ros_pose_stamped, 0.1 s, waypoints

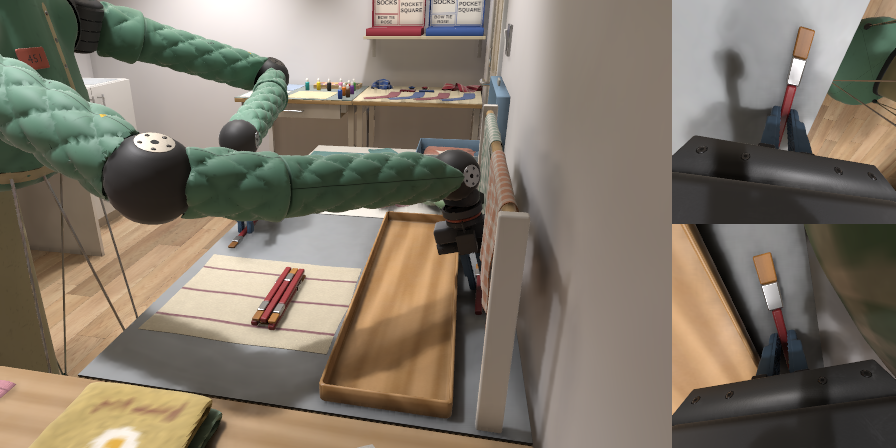R 1029 -160 18, 28 -4 -96, 95 -14 28, 12. L 525 70 13, 0 -1 -100, -100 7 0, 11. Base. Camera 875 -1063 494, -11 92 -38, 99 12 -1
right_pose: {position: {x: 1.0290, y: -0.1595, z: 0.0184}, orientation: {x: 0.751, y: 0.646, z: 0.094, w: 0.104}}
right_gripper: {position: 0.0117}
left_pose: {position: {x: 0.5254, y: 0.0702, z: 0.0126}, orientation: {x: 0.681, y: -0.732, z: 0.002, w: 0.004}}
left_gripper: {position: 0.0113}
base: {forward: 0.0000, left: 0.0000, turn_left: 0.000}

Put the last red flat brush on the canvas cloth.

right_pose: {position: {x: 1.0270, y: -0.1598, z: 0.0284}, orientation: {x: 0.742, y: 0.641, z: 0.131, w: 0.144}}
right_gripper: {position: 0.0094}
left_pose: {position: {x: 0.5254, y: 0.0705, z: 0.0131}, orientation: {x: 0.681, y: -0.732, z: 0.001, w: 0.004}}
left_gripper: {position: 0.0087}
base: {forward: 0.0004, left: 0.0002, turn_left: 0.000}
